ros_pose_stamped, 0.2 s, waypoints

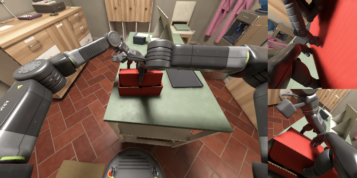R 522 -27 127, 13 11 -99, 99 4 13, 76, tips 15 -1 124, 23 90 125, 6 91 126, -10 40 66, -21 39 60. L 636 -15 73, 18 -10 -98, -3 99 -11, 84, tips 15 3 124, 23 -96 125, 6 -96 125, -10 -41 66, -21 -39 59. Base. Head 0 41. Camera 168 0 444, 62 0 -78, 1 -100 0
right_pose: {position: {x: 0.5217, y: -0.0269, z: 0.1271}, orientation: {x: 0.687, y: 0.722, z: 0.084, w: 0.008}}
right_gripper: {position: 0.0763}
right_thumb: {thumb_x: 0.0147, thumb_y: -0.0006, thumb_z: 0.1239}
right_index: {index_x: 0.0235, index_y: 0.0904, index_z: 0.1251}
right_middle: {middle_x: 0.0062, middle_y: 0.0910, middle_z: 0.1255}
right_ring: {ring_x: -0.0100, ring_y: 0.0401, ring_z: 0.0661}
right_little: {little_x: -0.0215, little_y: 0.0392, little_z: 0.0596}
left_pose: {position: {x: 0.6361, y: -0.0152, z: 0.0726}, orientation: {x: -0.021, y: 0.994, z: -0.053, w: 0.088}}
left_gripper: {position: 0.0837}
left_thumb: {thumb_x: 0.0150, thumb_y: 0.0026, thumb_z: 0.1243}
left_index: {index_x: 0.0232, index_y: -0.0961, index_z: 0.1251}
left_middle: {middle_x: 0.0060, middle_y: -0.0961, middle_z: 0.1251}
left_ring: {ring_x: -0.0096, ring_y: -0.0407, ring_z: 0.0655}
left_little: {little_x: -0.0212, little_y: -0.0387, little_z: 0.0594}
base: {forward: 0.0000, left: 0.0000, turn_left: 0.000}
head: {pan: 0.005, tilt: 0.716}

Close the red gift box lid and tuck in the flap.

right_pose: {position: {x: 0.5229, y: -0.0271, z: 0.1252}, orientation: {x: 0.686, y: 0.722, z: 0.088, w: 0.011}}
right_gripper: {position: 0.0606}
right_thumb: {thumb_x: 0.0149, thumb_y: 0.0041, thumb_z: 0.1242}
right_index: {index_x: 0.0235, index_y: 0.0913, index_z: 0.1254}
right_middle: {middle_x: 0.0061, middle_y: 0.0902, middle_z: 0.1247}
right_ring: {ring_x: -0.0100, ring_y: 0.0400, ring_z: 0.0657}
right_little: {little_x: -0.0213, little_y: 0.0394, little_z: 0.0596}
left_pose: {position: {x: 0.6351, y: -0.0159, z: 0.0712}, orientation: {x: -0.018, y: 0.995, z: -0.050, w: 0.088}}
left_gripper: {position: 0.0836}
left_thumb: {thumb_x: 0.0151, thumb_y: 0.0025, thumb_z: 0.1243}
left_index: {index_x: 0.0247, index_y: -0.0960, index_z: 0.1252}
left_middle: {middle_x: 0.0059, middle_y: -0.0968, middle_z: 0.1250}
left_ring: {ring_x: -0.0097, ring_y: -0.0408, ring_z: 0.0656}
left_little: {little_x: -0.0209, little_y: -0.0387, little_z: 0.0594}
head: {pan: 0.003, tilt: 0.717}
